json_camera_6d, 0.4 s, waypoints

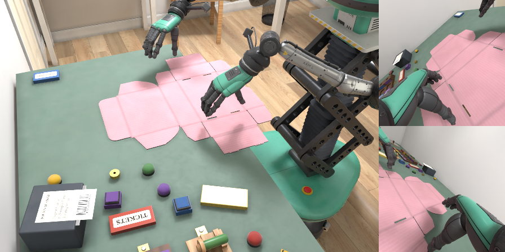R -86 -249 1170, -14 92 36, -58 22 -79, 96, tips 15 -12 123, 21 106 124, 4 106 125, -13 107 122, -28 104 102. L 100 -64 983, 3 69 73, 97 -18 14, 96, tips 15 9 124, 21 -103 125, 4 -103 125, -12 -103 122, -28 -101 104. Base. Camera 1482, 0 -74 -68
{"right": {"position": [-0.086, -0.249, 1.170], "rotation": [0.805, 0.323, -0.499, -0.576, 0.220, -0.787], "gripper": 0.096, "thumb": [0.015, -0.012, 0.123], "index": [0.021, 0.106, 0.124], "middle": [0.004, 0.106, 0.125], "ring": [-0.013, 0.107, 0.122], "little": [-0.028, 0.104, 0.102]}, "left": {"position": [0.100, -0.064, 0.983], "rotation": [-0.225, -0.705, 0.672, 0.974, -0.182, 0.135], "gripper": 0.096, "thumb": [0.015, 0.009, 0.124], "index": [0.021, -0.103, 0.125], "middle": [0.004, -0.103, 0.125], "ring": [-0.012, -0.103, 0.122], "little": [-0.028, -0.101, 0.104]}, "base": [0.000, 0.000, 0.000]}

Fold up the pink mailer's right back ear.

{"right": {"position": [-0.102, -0.242, 1.156], "rotation": [0.920, 0.218, -0.326, -0.352, 0.096, -0.931], "gripper": 0.096, "thumb": [0.015, -0.012, 0.123], "index": [0.021, 0.106, 0.124], "middle": [0.004, 0.106, 0.125], "ring": [-0.013, 0.107, 0.122], "little": [-0.028, 0.104, 0.102]}, "left": {"position": [0.093, -0.092, 1.011], "rotation": [-0.151, -0.775, 0.614, 0.988, -0.095, 0.122], "gripper": 0.087, "thumb": [0.015, 0.002, 0.126], "index": [0.021, -0.099, 0.126], "middle": [0.004, -0.099, 0.125], "ring": [-0.012, -0.098, 0.122], "little": [-0.028, -0.099, 0.106]}, "base": [0.000, 0.000, 0.000]}
